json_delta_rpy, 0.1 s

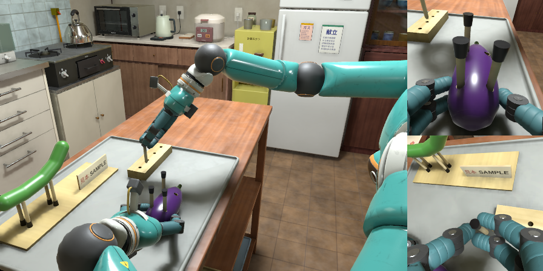R 608 214 117, 32 58 -75, 60 -74 -31, 0, tips 0 -9 144, 12 10 147, -12 3 144. L 462 317 38, 37 -81 -45, -91 -42 1, 45, tips 0 31 145, 12 -31 146, -12 -31 146. Base. Camera 72 643 450, 59 -69 -43, -76 -65 1

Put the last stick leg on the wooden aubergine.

{"right": {"position": {"x": -21.1, "y": 5.4, "z": 3.3}, "rotation": {"roll": 0.2, "pitch": -0.2, "yaw": -0.2}}, "left": {"grip": 0.24}}
